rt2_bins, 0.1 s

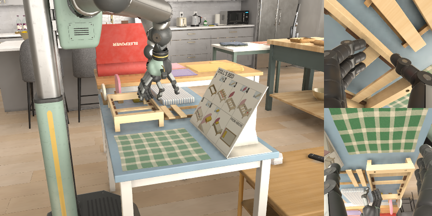R 315 -301 227, 1 26 -97, -100 1 0, 126, tips 0 -75 145, 23 74 147, 0 74 147, -23 74 147. L 384 59 107, 1 -2 -100, 62 -78 3, 41, tips 0 30 145, 23 -28 146, 0 -28 146, -23 -29 146. Base. Camera 15 -1417 534, 26 92 -31, 96 -28 -3

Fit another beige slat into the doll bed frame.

0 128 128 128 128 128 128 0 128 128 128 128 128 128 128 128 128 128 128 128 138 128 128 127 127 142 172 128 128 128 128 128 128 128 128 128 128 128 128 128 128 128
